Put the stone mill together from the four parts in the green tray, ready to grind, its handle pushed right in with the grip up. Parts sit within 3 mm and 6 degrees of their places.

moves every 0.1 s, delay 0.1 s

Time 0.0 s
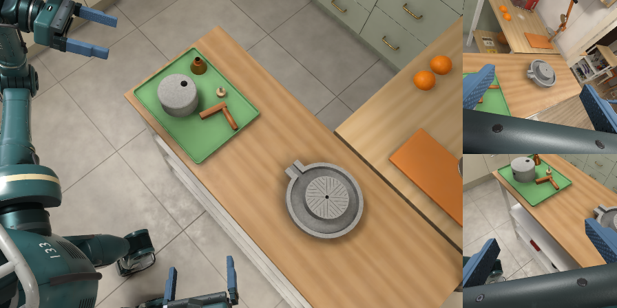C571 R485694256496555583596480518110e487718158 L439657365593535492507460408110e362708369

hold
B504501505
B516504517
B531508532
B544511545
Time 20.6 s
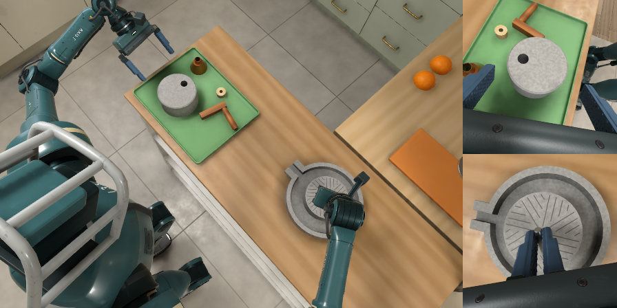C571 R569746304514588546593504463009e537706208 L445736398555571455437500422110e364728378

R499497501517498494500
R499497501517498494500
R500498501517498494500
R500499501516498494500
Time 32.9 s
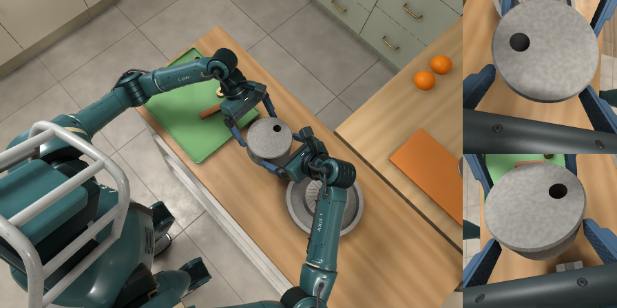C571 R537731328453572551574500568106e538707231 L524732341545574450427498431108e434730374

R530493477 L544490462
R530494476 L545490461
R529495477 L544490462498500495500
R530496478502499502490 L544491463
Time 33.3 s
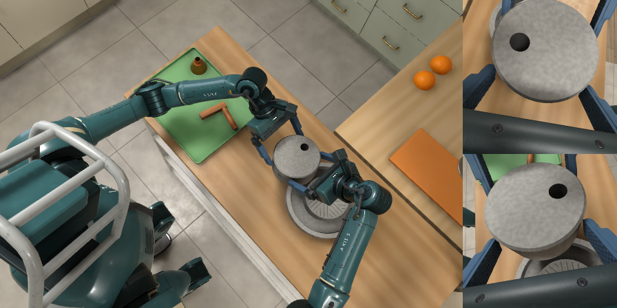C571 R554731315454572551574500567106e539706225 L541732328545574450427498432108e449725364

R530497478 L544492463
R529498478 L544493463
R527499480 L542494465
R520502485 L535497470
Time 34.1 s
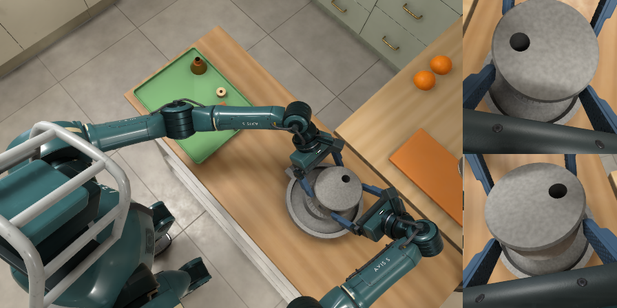C571 R576735298454573551574500567105e539703228 L563737311545574450427498432107e465715345

L505488492
hold
L505489492
R488496508 L503491492
R485499509 L500494493
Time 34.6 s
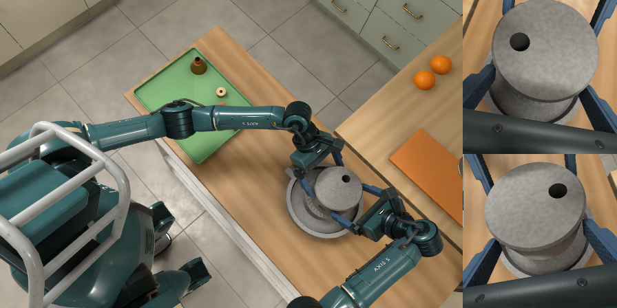C571 R576736298454573551575500567105e539703227 L563737311545574450426498432107e465715345

R485500509 L500495493
R487500509 L502495493497499495500
R488500508 L503495492
R489500508 L504495492
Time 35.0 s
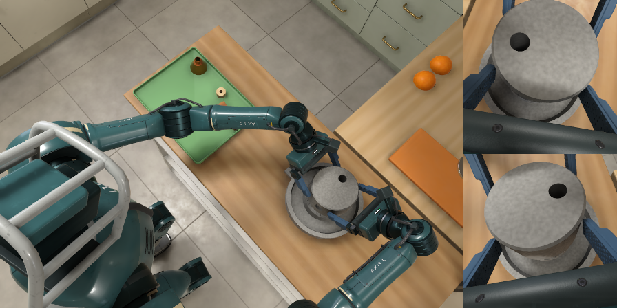C571 R574738298454573551575500567105e539705226 L561739312545573449427498432107e463718347

R490500508 L505494491
R491500508 L505494492
L505492492
hold
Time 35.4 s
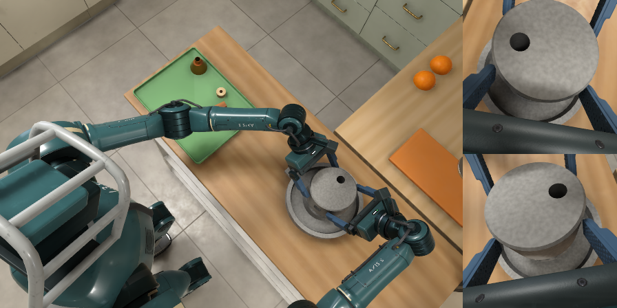C571 R574741298454573551574500567105e539706226 L561742312545573449427498432107e463719347

R490494507
hold
hold
hold
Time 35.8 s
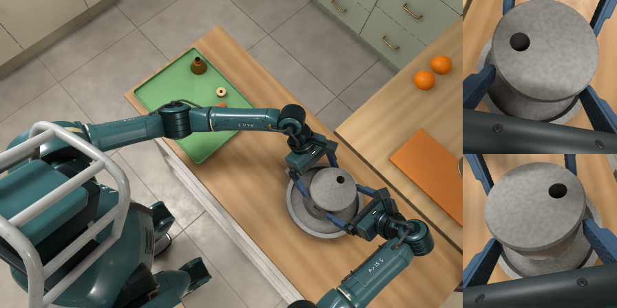C571 R574741298454573551575500567105e539706226 L561742312545573449427498432107e463719347

R491497507 L506491491
R491501507 L506494491
R491503506 L506496490
R492502506 L507496490
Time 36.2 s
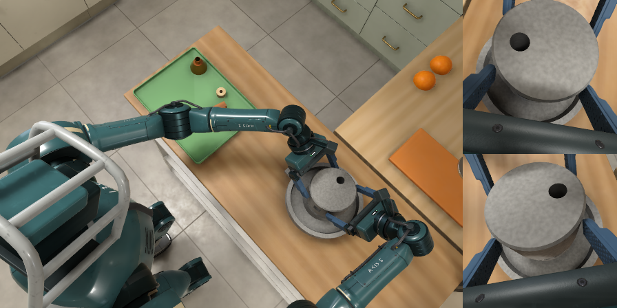C571 R574742298454573551575500567105e539707226 L561744311545573449427498432107e463720346

R491502507 L506497490
R491502508 L506499491
R490501509 L505499492
R490500509
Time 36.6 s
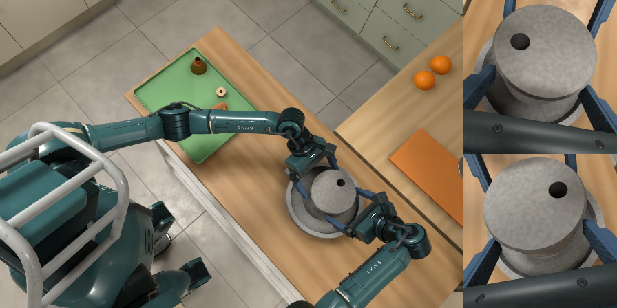C571 R575745297455572552575499566104e538707226 L562744311547572449427500432107e463721346

hold
hold
R492500507501498503506 L504498494e502503494
R494500505501498503510 L502499496
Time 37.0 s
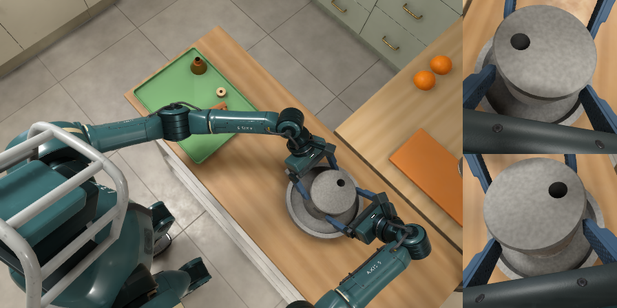C571 R575745297454572552575499566104e538708226 L562744311547572449427500432107e463721346

R496500503 L500499498
R500501498 L498499501499499499505
R503501495 L496499502
R505500493 L495500505500500500500
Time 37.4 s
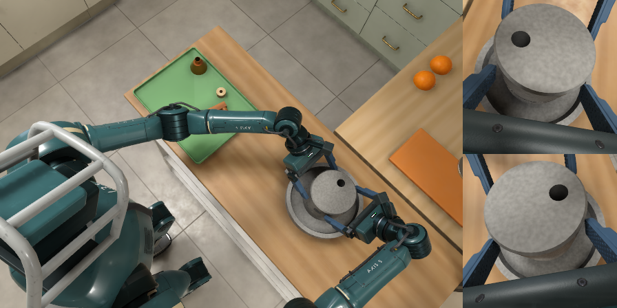C571 R575745297452571552574500567110e538707227 L561744311548571448427500431110e461723347

L496500504
R501499499
hold
hold
R505487495 L494487507
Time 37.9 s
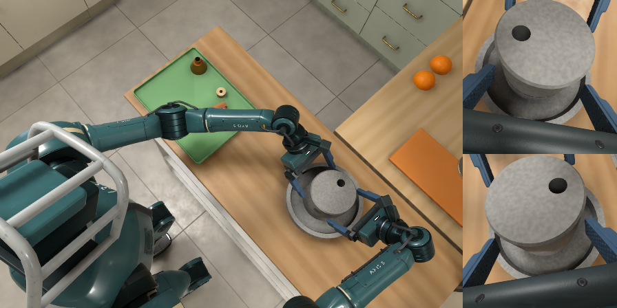C571 R576745296452571552574500568110e538707228 L560744312548571448427500432110e461724348

R507474493 L487476515500498500500
R496466502500501500500 L478479528500493500500
R482467516500502500492 L471488538500489500494
R471477528500503500500 L468494543500486500500e466518530
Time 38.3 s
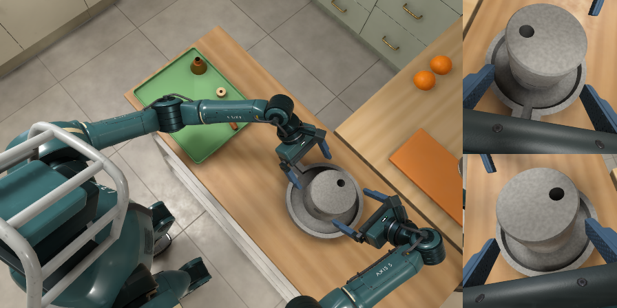C571 R576733296452571553574500567110e539702226 L553737321552571452432500427110e453726359

R465490534500503500483 L467498544500484500488e464518526
R462499536500503500500 L468501544499483500500e463515524
R462504537500504500492 L467502545499483501493e462512523
R462508536501504500500 L468503545500484501500e463510520
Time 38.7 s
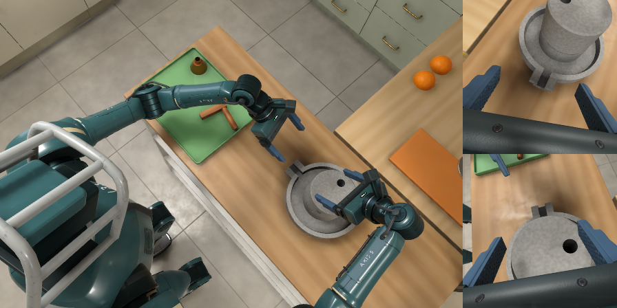C571 R560729311456571554577500563088e539706224 L538735341562570466452500412092e436733370

R462510536501503501493 L468503545500484500494e463508517
R463511537500503501500 L467503545500483500500e462507515
R462512537500503500493 L467504545500483500493
R463513536501503500500e497506516 L467505545500483501500
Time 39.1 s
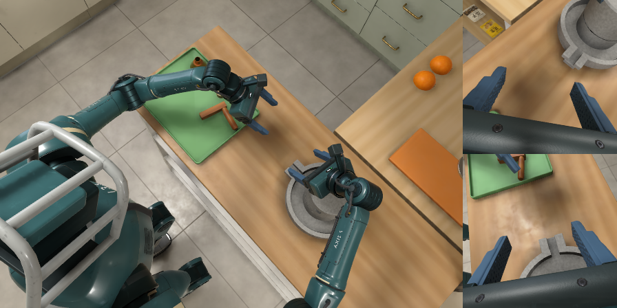C571 R544734328458571557581501559074e538710230 L524737361569571483476500403079e419736377

R464513535501503500493 L467504545500483501494
R464515535500503500500 L466504545500483500500
R464516535500503500492 L466504545500483500493
R464517535500504500500 L467505545500483500500
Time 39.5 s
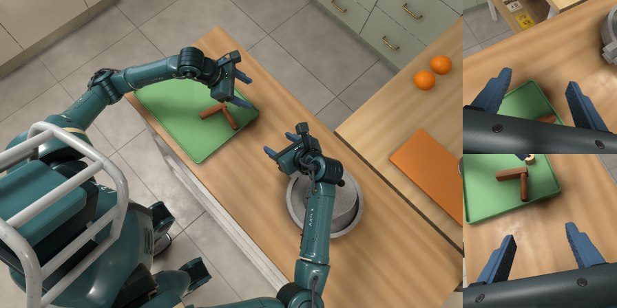C571 R528740344460571559583501555060e535712240 L509739382571571502503500400066e402736381

R465518535500504500491 L467505545500483500493
R465519534501503500500 L467505544500483501500
R466520534501503500497 L466505545501483501492e472496500
R466522534500503500500 L465505546501483500500
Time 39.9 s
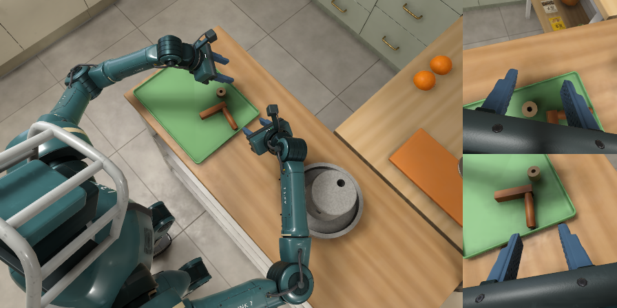C571 R512748359463570561586501551044e530716253 L494741402568571520529500404052e388734382

R468523532500503499500 L466505544500483500496
R473523526 L466505545500482500500
R481521518500502500500 L466506544500483500500
R491513509 L470505538500485500500
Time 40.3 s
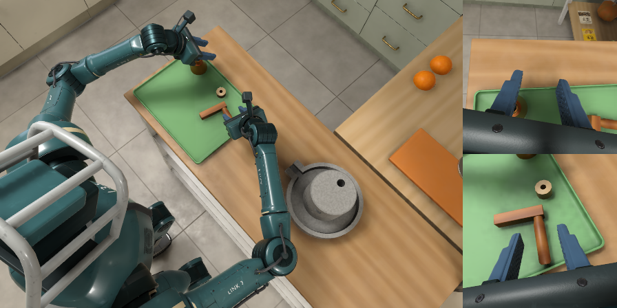C571 R499758372466571562588500548044e522719264 L479743422560571537553499415044e378731382

R497505503 L477504528500488500500
L488502515
L496500506501498501500
hold
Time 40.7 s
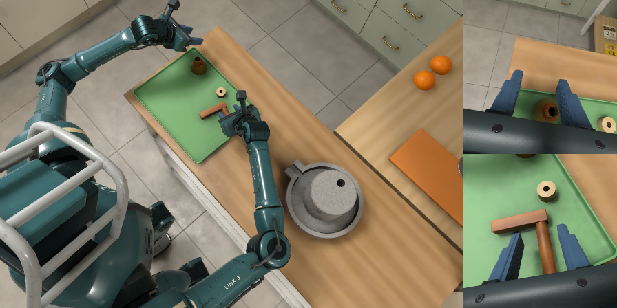C571 R497761374466571562588500547044e522720265 L471745432554571545564499423044e375729382

hold
hold
hold
R499507503501500500490
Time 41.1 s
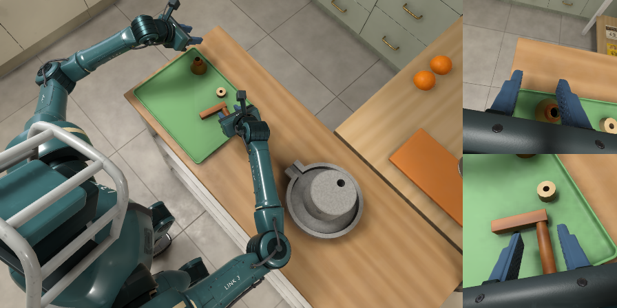C571 R497761374466571562588500547044e522720265 L471745432554571546564500423044e375729382

R498514507501500500488
R497516507
R497515505
R498513503
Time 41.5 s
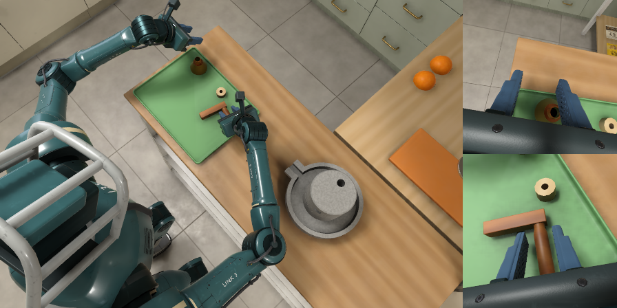C571 R496767376466570562588500548032e519723267 L471745432554571545564500423044e375729382

R499511502
R499507501
hold
hold
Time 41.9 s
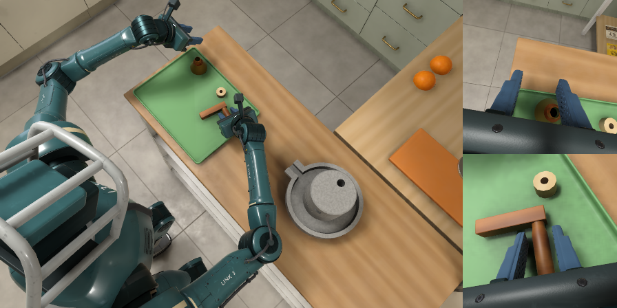C571 R496770377466570563588500547032e517724268 L471745432554571545564500423044e375729382

hold
R500500500500500500468
hold
hold
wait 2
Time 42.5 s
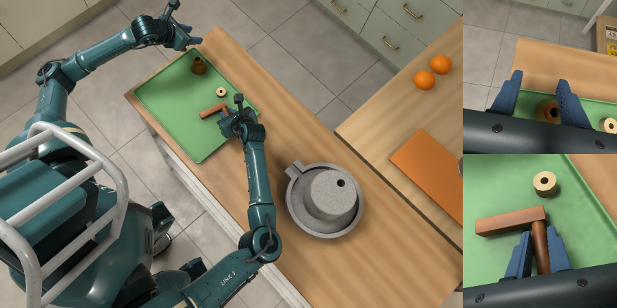C571 R496770377466570563588500547019e517724268 L471745432554571545564500423044e375729382

hold
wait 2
R501486500
R501472499500501500500
R502463494498503503500
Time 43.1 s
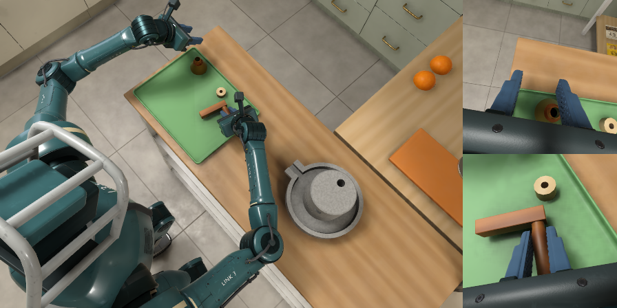C571 R496764377467570563588500547018e519722267 L471745432554571545564500423044e375729382

R504460489496506506500
R506465483495510509500
R506475479494512511500
R507483477494512512500
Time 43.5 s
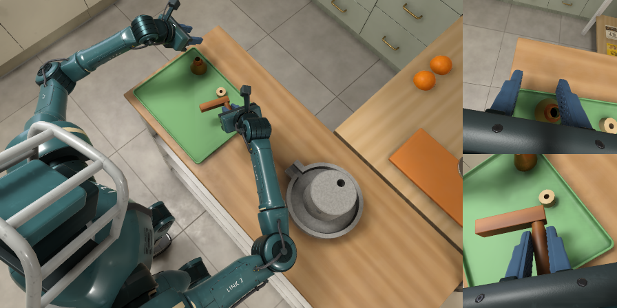C571 R498749370467571563593514534018e526715261 L471745432554571545564500423044e375729382

R508486477493512512500
R508489477493513512500
R508490478493513512500
R508492478493513512500
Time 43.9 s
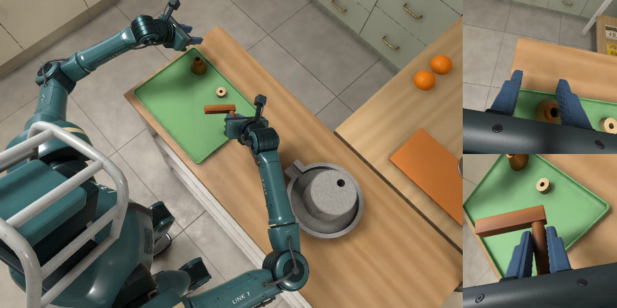C571 R502744360466571562593534513018e531713252 L471745432554571545564500423044e375729382

R508493478493512512500
R507494478493512512500
R507494477493513512500
R508494477493513511500
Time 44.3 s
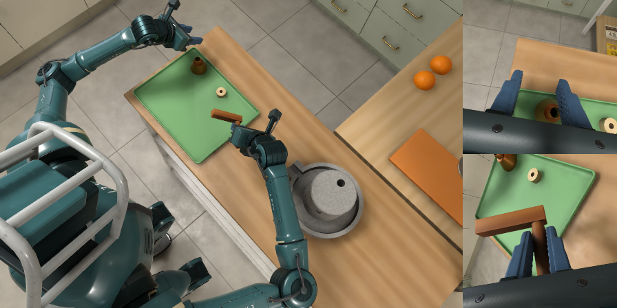C571 R505741350465571562586551491018e535713242 L471745432554571545564500423044e375729382

R508495478493512511500
R508496478493512512500
R508496478493513512500
R508496478493513511500
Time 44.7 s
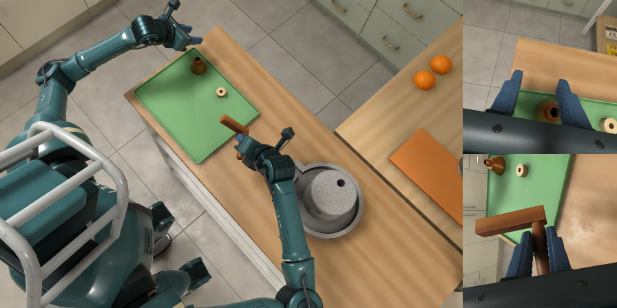C571 R509739340464571561571563469018e537712233 L471745432554571545564500423044e375729382

R508497478493513511500
R508497478493512512500
R509497478493512512500e502495478
R509498479493513512500
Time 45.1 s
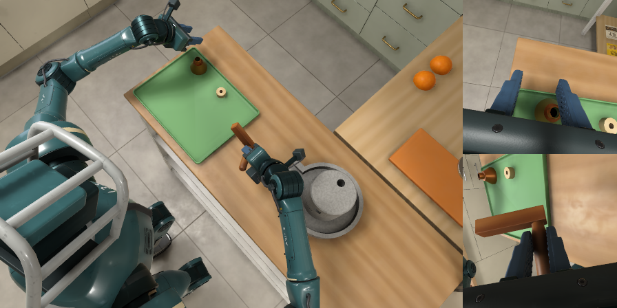C571 R512737330463571561552570450018e538711223 L471745432554571545564500423044e375729382

R508498479493513511500
R508498478493512511500
R509498478493513512500
R509499478493513512500
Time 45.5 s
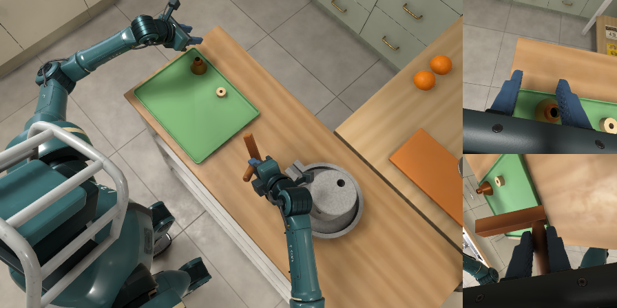C571 R516737320463571561527570434018e537710213 L471745432554571545564500423044e375729382

R509499478492513511500
R508499479492512511500
R509499479493512511500
R509500479493512511500
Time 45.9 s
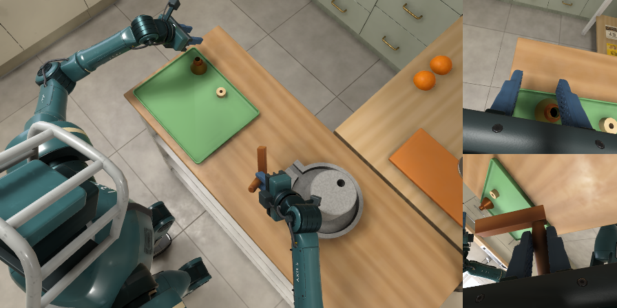C571 R520736310462571560501565424018e536708203 L471745432554571545564500423044e375729382

R509500479493513511500
R509500479493513511500
R509500479492513512500
R509500480492512512500
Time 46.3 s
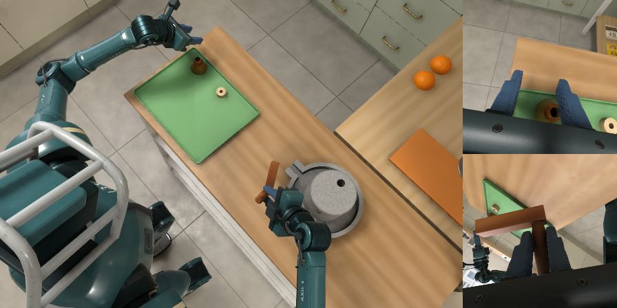C571 R524736301462571559475554420018e533706195 L471745432554571545564500423044e375729382

R510501480492512511500
R510501480493513511500
R510501480493513511500
R510501480492512511500
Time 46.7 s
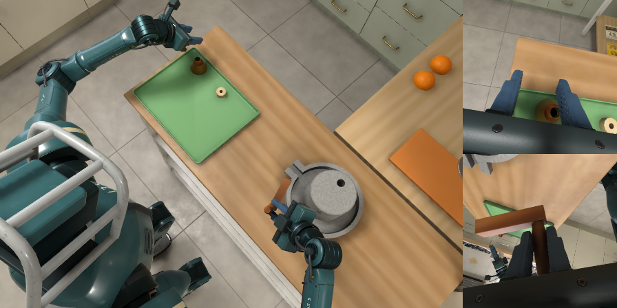C571 R528736292461571559451538422018e530705187 L471745432554571545564500423044e375729382

R510502481492512511500
R511503482493513511500
R511503482492513511500
R512503482492512511500
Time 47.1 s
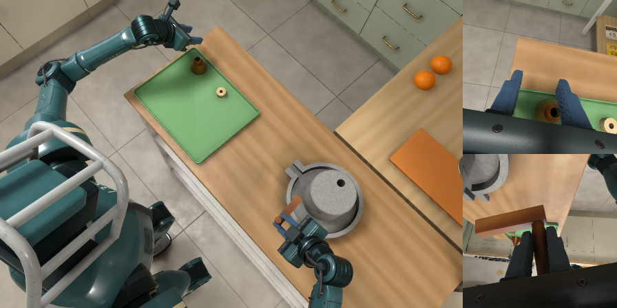C571 R533737284460571558431519430018e527703182 L471745432554571545564500423044e375729382

R514504484492512511500
R515507490493511510500
R516507495494510508500
R510505498497506504500
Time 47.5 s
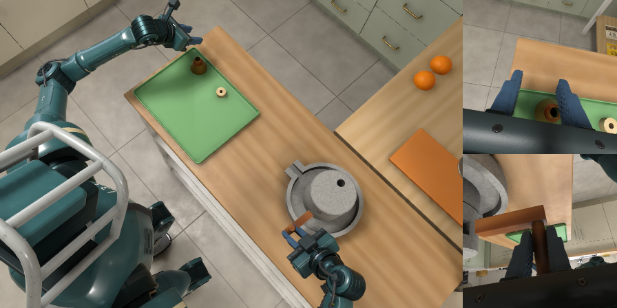C571 R539740279459571558419501442018e527703180 L471745432554571545564500423044e375729382

hold
hold
hold
hold
R501499502
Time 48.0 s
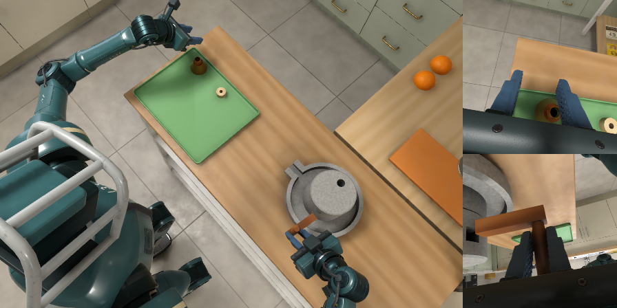C571 R540741278460571558418500443018e527703180 L471745432554571545564500423044e375729382

R503498504
R503498505
R503499505501500500500
R504499504
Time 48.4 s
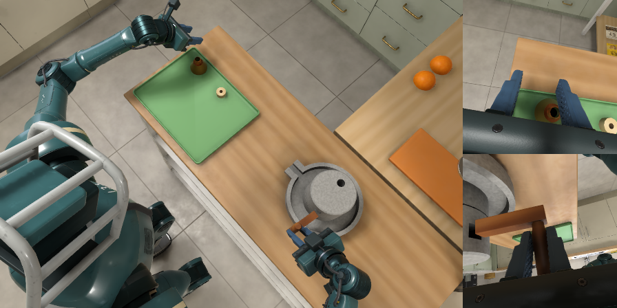C571 R541740280460570558418500443018e528703182 L471745432554571545564500423044e375729382

R504500504
R503500505
R500500505
R498500504
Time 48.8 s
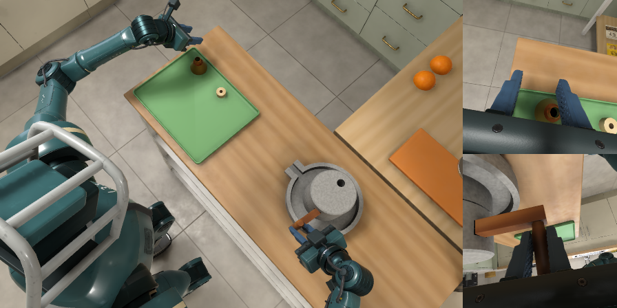C571 R542740282460570559418500443018e529704184 L471745432554571545564500423044e375729382

R499500502500497500500
R501499500500493500500
R502499500500492500500
R503500500501493500500
